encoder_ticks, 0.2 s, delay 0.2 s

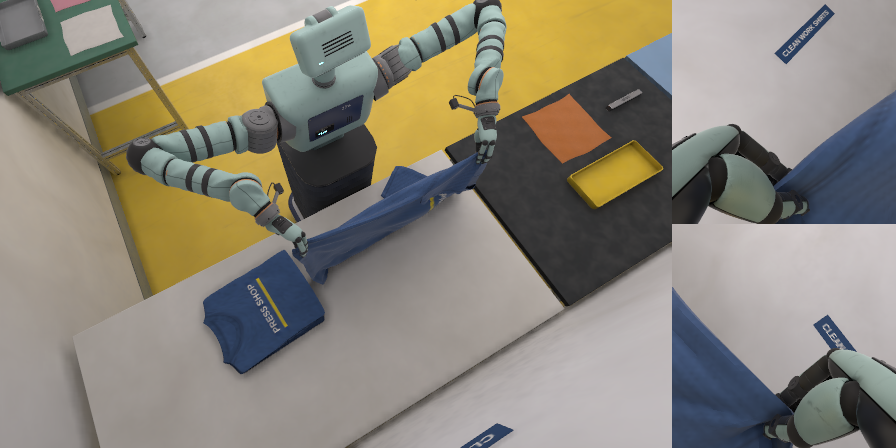R joints 101 113 -78 136 81 -42 54, 448 -280 1197, 48 7 -87, 80 37 47, 0, tips 10 31 105, 18 39 104, 3 39 105. L joints -30 109 54 127 91 -38 47, 448 263 1196, 43 -19 -88, -81 36 -47, 0, tips 13 -29 105, 18 -41 105, 4 -40 106. Torso joints 262. Base. Camera 727 -314 2051, -33 15 -93, 47 88 -3
3200,3338,1159,3599,2968,1570,2660,0,10,31,105,18,39,104,3,39,105,1711,3292,2657,3494,3087,1617,2587,0,13,-29,105,18,-41,105,4,-40,106,262,0,0,2048

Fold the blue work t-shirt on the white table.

3125,3215,1131,3510,2771,1596,2776,0,17,65,88,14,19,92,5,29,99,1624,3438,2582,3390,2857,1797,2726,0,17,-64,88,15,-20,94,5,-28,98,262,0,0,2048
